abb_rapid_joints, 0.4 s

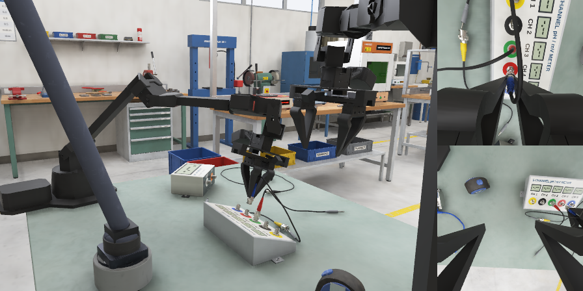R joints 48 5 82 3 95 49, 305 -180 236, -5 1 -100, 0 100 1, 66. L joints 54 47 45 17 99 138, 322 16 85, -35 -2 -94, -93 12 34, 9. Camera -213 -540 373, 60 77 -23, 79 -62 1
T_ROB_R: MoveAbsJ [48.4,5.0,81.7,2.8,94.9,48.8], vmax, fine, tool0;
T_ROB_R: g_MoveTo 66.0;
T_ROB_L: MoveAbsJ [53.6,47.1,45.3,16.9,98.8,138.0], vmax, fine, tool0;
T_ROB_L: g_MoveTo 9.0;

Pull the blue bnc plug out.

T_ROB_L: MoveAbsJ [53.6,47.2,44.0,16.9,99.9,138.0], vmax, fine, tool0;
T_ROB_L: g_MoveTo 0.0;
